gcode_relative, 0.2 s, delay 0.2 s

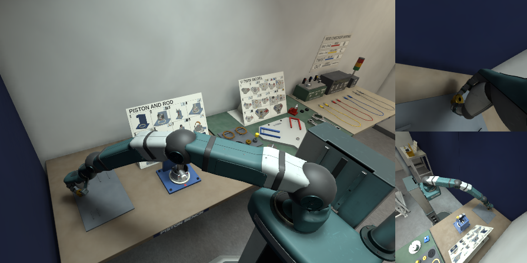R 565 -570 46, -3 -4 -100, 70 -71 0, 10, tips 15 30 124, 15 65 125, 7 44 64. Base. Camera 532 138 856, -47 -64 -61, -84 53 10

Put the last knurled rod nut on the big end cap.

G91 G1 X-33.4 Y8.1 Z24.3 A0.4 B0.0 C-1.7 S0.0
